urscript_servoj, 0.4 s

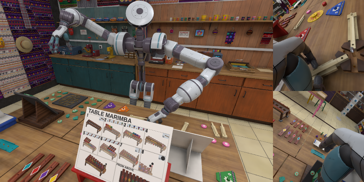R joints 9 117 14 118 98 -57 38, 558 -413 1378, 0 0 -100, 100 0 0, 119, tips 21 -14 152, 30 130 154, 6 130 155. L joints 62 72 -93 111 77 -22 -18, 485 297 804, 0 -3 -100, -60 80 -2, 11, tips 24 -36 133, 26 -79 135, 8 -55 79. Torso joints 560. Base. Camera 1330 492 1536, -84 -34 -43, -37 93 1
servoj([0.1549, 2.0348, 0.2363, 2.0633, 1.7095, -0.9992, 0.6582]) # right
rq_move(0) # right
set_thumb([0.021, -0.014, 0.152]) # right
set_index([0.030, 0.130, 0.154]) # right
set_middle([0.006, 0.130, 0.155]) # right
servoj([1.0772, 1.2605, -1.6210, 1.9344, 1.3398, -0.3823, -0.3105]) # left
rq_move(232) # left
set_thumb([0.024, -0.036, 0.133]) # left
set_index([0.026, -0.079, 0.135]) # left
set_middle([0.008, -0.055, 0.079]) # left
set_torso([0.560])
set_base([0.000, 0.000, 0.0000])

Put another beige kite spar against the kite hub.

servoj([0.1533, 2.0359, 0.2372, 2.0627, 1.7098, -0.9985, 0.6583]) # right
servoj([1.0678, 1.2540, -1.6235, 1.9205, 1.3444, -0.3707, -0.3233]) # left
rq_move(255) # left
set_thumb([0.025, -0.044, 0.131]) # left
set_index([0.027, -0.071, 0.132]) # left
set_base([0.000, 0.000, -0.0001])
